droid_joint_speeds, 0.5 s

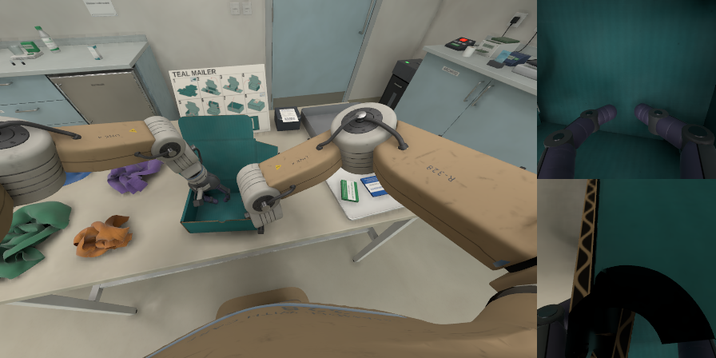R joints 86 -9 -115 90 -74 -45 112, 445 -37 36, 64 1 -77, 12 99 11, 19, tips 0 -22 144, 0 14 144. L joints 91 8 -116 67 -53 13 59, 469 96 21, 4 -22 -97, 8 97 -22, 18, tips 0 16 145, 0 -18 146. Torso joints 494. Base. Head -10 50. Camera 94 -14 559, 63 -11 -77, -17 -99 0

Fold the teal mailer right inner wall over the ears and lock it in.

[-0.04, -0.16, -0.04, -0.19, -0.19, 0.06, 0.01, 1.00, 0.000, 0.018, -0.004, 0.000, -0.020, -0.006, 0.00, 0.00, 0.00, 0.00, 0.00, 0.00, 0.00, 0.71, 0.000, 0.000, 0.000, 0.000, 0.000, 0.000, 0.000, 0.000, 0.000, 0.000, 0.00, 0.00]
